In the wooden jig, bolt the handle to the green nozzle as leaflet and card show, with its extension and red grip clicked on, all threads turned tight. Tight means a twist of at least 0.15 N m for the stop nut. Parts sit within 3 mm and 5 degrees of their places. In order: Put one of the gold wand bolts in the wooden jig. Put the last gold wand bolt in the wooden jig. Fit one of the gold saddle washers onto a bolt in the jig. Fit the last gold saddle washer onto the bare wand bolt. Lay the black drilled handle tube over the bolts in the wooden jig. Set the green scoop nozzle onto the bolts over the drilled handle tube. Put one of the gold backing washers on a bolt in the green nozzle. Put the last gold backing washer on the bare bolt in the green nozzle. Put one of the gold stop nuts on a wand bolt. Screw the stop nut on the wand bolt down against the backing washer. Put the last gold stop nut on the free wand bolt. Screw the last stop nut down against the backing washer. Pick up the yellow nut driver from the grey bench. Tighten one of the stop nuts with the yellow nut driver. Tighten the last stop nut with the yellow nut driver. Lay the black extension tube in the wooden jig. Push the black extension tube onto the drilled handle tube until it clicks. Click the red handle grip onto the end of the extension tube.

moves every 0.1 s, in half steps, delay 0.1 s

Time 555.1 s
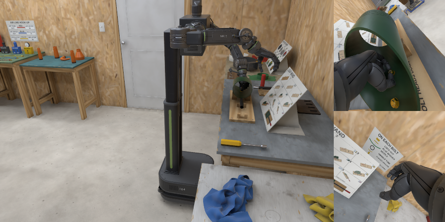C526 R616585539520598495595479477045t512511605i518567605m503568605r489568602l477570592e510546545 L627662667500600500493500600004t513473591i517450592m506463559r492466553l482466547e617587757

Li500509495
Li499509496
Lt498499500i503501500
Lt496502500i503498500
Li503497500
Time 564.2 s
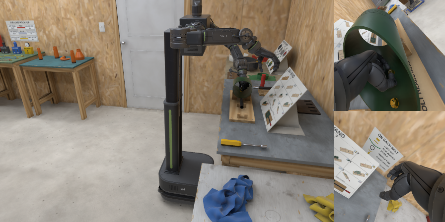C526 R616585539520598495595479477045t512511605i518567605m503568605r489568602l477570592e510546545 L627663667500600500493500600004t516473589i515450590m506463559r492466553l482466547e617587757

hold
Lt499492497
hold
hold
hold
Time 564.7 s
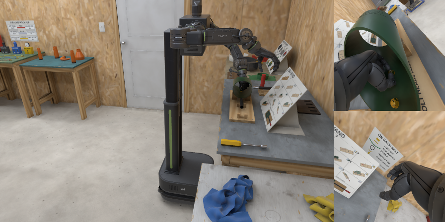C526 R616585539520598495595479477045t512511605i518567605m503568605r489568602l477570592e510546545 L627662667500600500493500600003t514472590i515451592m506463559r492466553l482466547e617587757

hold
Li502508496
hold
Lt501493497i501506497
Lt501498498i500501498
Lt500502499i499495500
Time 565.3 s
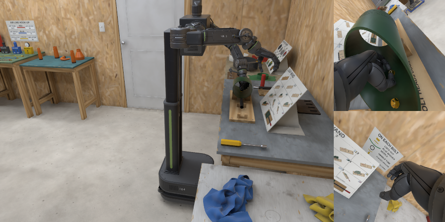C526 R616585539520598495595479477045t512511605i518567605m503568605r489568602l477570592e510546545 L627662667500600500493500600003t514472590i516451591m506463559r492466553l482466547e617587757

Lt501503499
Lt500503500
Li500498500
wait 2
Lm500500501l500500501
Lt500501501i499499501m500501503r500500502l500501502
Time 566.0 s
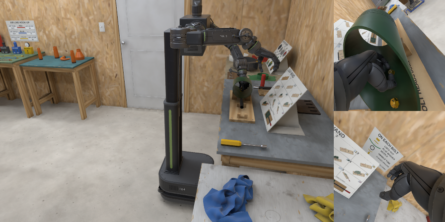C526 R616585539520598495595479477045t512511605i518567605m503568605r489568602l477570592e510546545 L627663667500600500493500600008t515475590i516446591m506463559r492466553l482466547e617587757

Li499499500l500501503
Lt500500501i499500500
L498502502
hold
L498502502502500500500
hold
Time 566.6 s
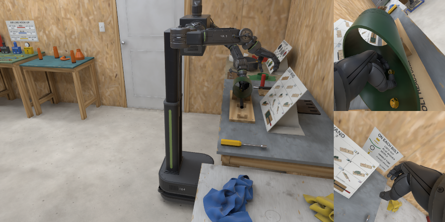C526 R616585539520598495595479477045t512511605i518567605m503568605r489568602l477570592e510546545 L627663667500600500493500600008t515475591i515446591m506464562r492466555l482467550e617588757

hold
hold
Lt500497500i500503500
Lt500495500i501505500
Lt500496500
Lt500502500i501505500
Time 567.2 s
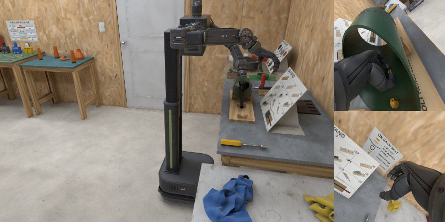C526 R616585539520598495595479477045t512511605i518567605m503568605r489568602l477570592e510546545 L627663667500600501493499600005t515473591i515448592m506464562r492466555l482467550e617588757

Li500501500
Lt500499498i500502498l500500499
Lt501495497i501504497m500500498r500500498l500500498
Lt501494497i501505497m500500497l501500498
Lt501494498i501505498r500500497l501500498
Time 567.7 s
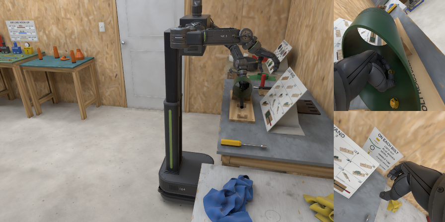C526 R616585539520598495595479477045t512511605i518567605m503568605r489568602l477570592e510546545 L627663667500600501493499600003t515473590i516451591m506464561r492466554l482467549e617588757

Lm500500497l501499498
Lm500500497r500500498
Li500506497r500500498l500500498
Li501506497m500500497r499500498l500500498
hold
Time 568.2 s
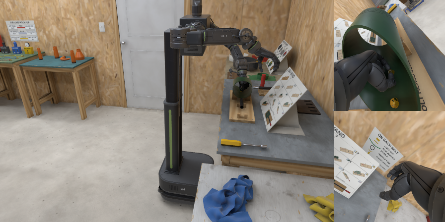C526 R616585539520598495595479477045t512511605i518567605m503568605r489568602l477570592e510546545 L627663667500600501493499600003t515473590i515451591m506464556r492466551l482466546e617588757

Lm500500498r500500498l500500498
hold
Lt500494498m500499498r500499498l500499498
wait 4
Lr500499499
hold
hold
Lm500500501r500500501
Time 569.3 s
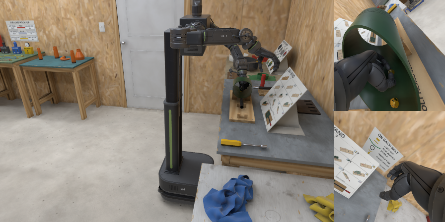C526 R616585539520598495595479477045t512511605i518567605m503568605r489568602l477570592e510546545 L627663667500600501493499600003t515473590i516451591m506463553r492465547l482465543e617588757

Lt500500499i500498499r500501502l500500501
Lt500503500i500495500m500500502l500501502
Lt501503500m500500502r500501502
Li499497500m500500502r500500502l501500502
Lt502501500i499499500m500500502
hold
Lt501498500i500503500m500500502r500500501l500500501
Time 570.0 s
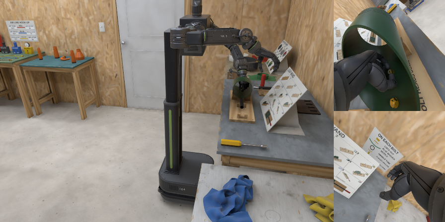C526 R616585539520598495595479477045t512511605i518567605m503568605r489568602l477570592e510546545 L627663667500600501493499600008t516475590i515446591m506463556r492466550l482466545e617588757

Lt500495499i501507499
Lt500491497i502510497
Lt498491497i501509497r500500501
Li501508497
hold
Lt498492497i502508496m500500501l500501501
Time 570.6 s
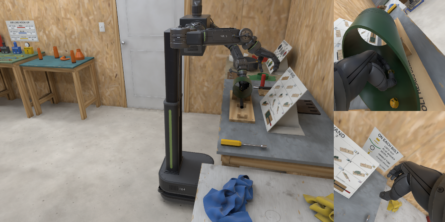C526 R616585539520598495595479477045t512511605i518567605m503568605r489568602l477570592e510546545 L627663667500600501493499600003t516472590i515451591m506463558r492466552l482466546e617588757

hold
Lt497491497i503509496
hold
Lt498490497
Lt499490496
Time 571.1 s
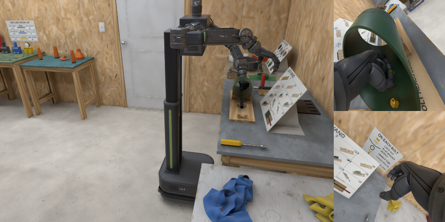C526 R616585539520598495595479477045t512511605i518567605m503568605r489568602l477570592e510546545 L627663667500600501493499600002t513472590i520452592m506463558r492466552l482467547e617587757

Lt496498499i501501499
Lt495501499i503499499
Lt495502499i504497499
Lt498503500i502496500
Lt503503500i497496500r500500501
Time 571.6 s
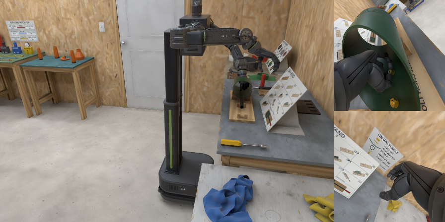C526 R616585539520598495595479477045t512511605i518567605m503568605r489568602l477570592e510546545 L627663667500600501493499600003t507472590i523451591m506463558r492466552l482467547e617588757

Lt508503500i493497500
Lt510502500i491498500
Lt507500500i494500500
Lt504496499i498504499
Lt501492498i501509498
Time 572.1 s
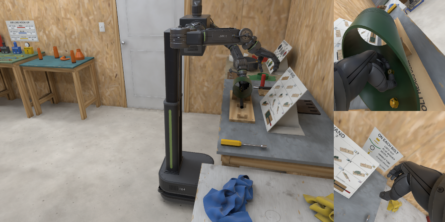C526 R616585539520598495595479477045t512511605i518567605m503568605r489568602l477570592e510546545 L627663667500600501493499600008t516475590i515447591m506463558r492466553l482467547e617588757

Lt500490497i502511497
Lt498492497
hold
Lt498491496
Lt498491496
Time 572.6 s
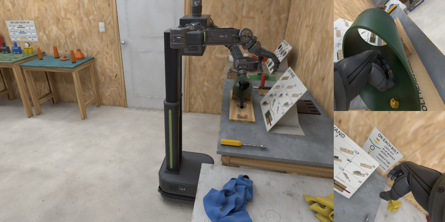C526 R616585539520598495595479477045t512511605i518567605m503568605r489568602l477570592e510546545 L627663667500600501493499600004t515473590i516451591m506463558r492466553l482467547e617588757

Lt498490496i502509496
hold
Lt500490496
Lt500490497i500508496
hold
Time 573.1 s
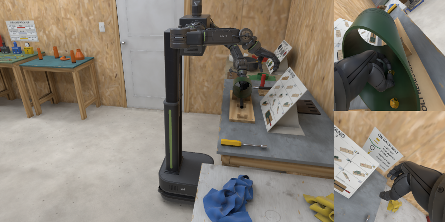C526 R616585539520598495595479477045t512511605i518567605m503568605r489568602l477570592e510546545 L627663667500600501493499600002t511472590i519452592m506463558r492466553l482467547e617588757

Lt496499500i503500500
Lt495502499i504498499
Li503497499
Lt501503500i500496500
L498500502t507503500i495496500
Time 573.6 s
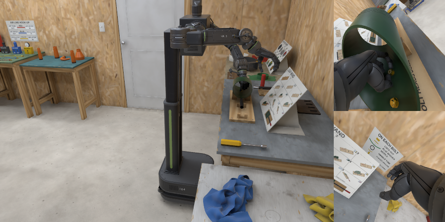C526 R616585539520598495595479477045t512511605i518567605m503568605r489568602l477570592e510546545 L627663667500600501493499600003t506472590i524451591m506463558r492466553l482467547e617588757

Lt510503500i491497500
Lt509501500
Lt505498500i496502500
Lt501494499i500507499
Lt500491497i502511497
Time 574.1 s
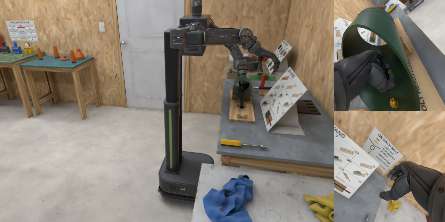C526 R616585539520598495595479477045t512511605i518567605m503568605r489568602l477570592e510546545 L627663667500600501493499600007t517475590i515447591m506463558r492466553l482467547e617588757

Lt498491497
hold
Lt498491497i501508496
Lt498491496
Lt498491496i502509495
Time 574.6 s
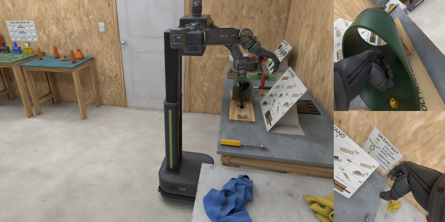C526 R616585539520598495595479477045t512511605i518567605m503568605r489568602l477570592e510546545 L627663667500600501493499600004t515473591i516450592m506463558r492466553l482467547e617588757

Lt498490496
Lt498490496
Lt499490496i499509495
Li499509496
Lt498499500i502501500
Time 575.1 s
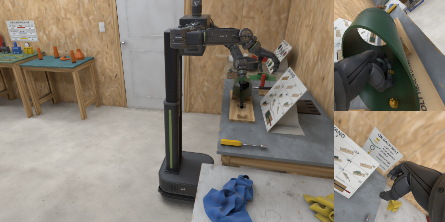C526 R616585539520598495595479477045t512511605i518567605m503568605r489568602l477570592e510546545 L627663667500600501493499600001t510471590i520452591m506463558r492466553l482467547e617588757

Lt497502500i503499500
Lt497503500i503496500
Lt499503500i501496500
Lt504503500i496496500
Lt509502500i492496500
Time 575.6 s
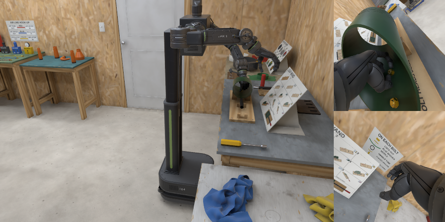C526 R616585539520598495595479477045t512511605i518567605m503568605r489568602l477570592e510546545 L627663667500600501493499600005t507473590i524450591m506463558r492466553l482467547e617588757

Lt510502500i492498500
Lt506500499i495501499
Lt502496498i498506498
Lt500491497i501510497
Lt500490497i502510497
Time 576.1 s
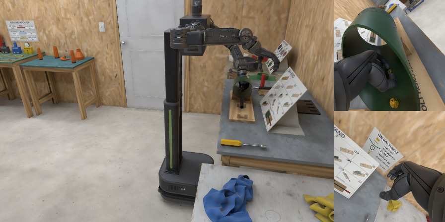C526 R616585539520598495595479477045t512511605i518567605m503568605r489568602l477570592e510546545 L627663667500600501493499600006t517475589i515449591m506463558r492466553l482467547e617588757

Lt498492498
Lt498491497
hold
Lt498491496i501509495
Lt498490496i502509495
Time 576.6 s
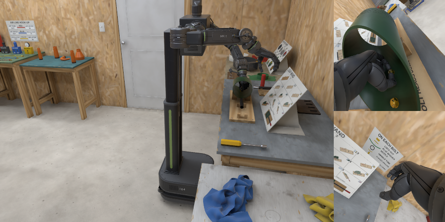C526 R616585539520598495595479477045t512511605i518567605m503568605r489568602l477570592e510546545 L627663667500600501493499600004t515473590i516450592m506463558r492466553l482467547e617588757

Lt498490496
Lt498490496
Lt500490497i499509496
hold
Lt498501500i503500499
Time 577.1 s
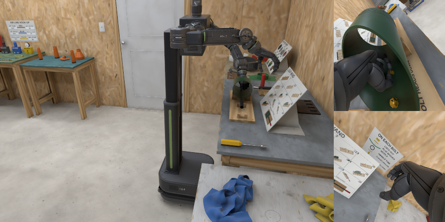C526 R616585539520598495595479477045t512511605i518567605m503568605r489568602l477570592e510546545 L627663667500600501493499600001t510471590i520452591m506463558r492466553l482467547e617588757

Lt496503500i504497499
Lt497503500
Lt501503500i498496500
Lt507503500i493496500
Lt510502500i491497500
